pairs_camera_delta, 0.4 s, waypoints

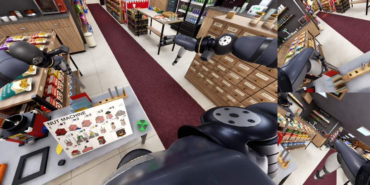R 149 -201 485, -45 23 86, -64 -76 -13, 96, tips 15 -15 122, 21 108 123, 4 108 124, -13 109 121, -28 107 101. L -391 -113 527, 4 52 85, 42 77 -49, 1, tips 15 -37 124, 15 -61 125, 7 -45 62, -10 -42 56, -22 -42 51. Base. Head -27 52. Camera 735, 0 -61 -79

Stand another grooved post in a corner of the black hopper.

R: position x=+1 y=+0 z=+0 thumb thumb_x=+0 thumb_y=+0 thumb_z=+0 middle middle_x=+0 middle_y=+0 middle_z=-1 ring ring_x=+0 ring_y=+0 ring_z=+0 | L: position x=-127 y=+46 z=-37 rotation rx=+4.8 ry=+2.1 rz=-0.7 grip=-1 thumb thumb_x=+4 thumb_y=-30 thumb_z=-15 index index_x=+6 index_y=+29 index_z=-14 middle middle_x=+0 middle_y=+0 middle_z=+0 ring ring_x=+0 ring_y=+0 ring_z=+1 little little_x=+0 little_y=+0 little_z=+0 | base forward=+0 left=+0 turn_left=+0.0
